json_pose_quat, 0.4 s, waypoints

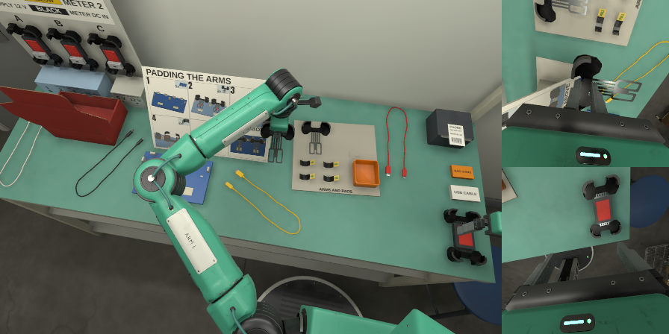R 403 -282 205, 0 1 -100, 0 -100 -1, 110. L 615 294 183, 0 0 -100, -100 -9 0, 17. Base. Camera 145 271 996, 38 9 -92, 20 -98 -1
{"right": {"position": [0.403, -0.282, 0.205], "rotation": [0.007, -1.000, 0.001, -0.001], "gripper": 0.110}, "left": {"position": [0.615, 0.294, 0.183], "rotation": [0.000, -0.737, 0.676, 0.002], "gripper": 0.017}, "base": [0.000, 0.000, 0.000]}

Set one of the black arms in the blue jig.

{"right": {"position": [0.403, -0.281, 0.205]}, "left": {"position": [0.570, 0.433, 0.176], "rotation": [-0.003, -0.730, 0.683, 0.005], "gripper": 0.000}}
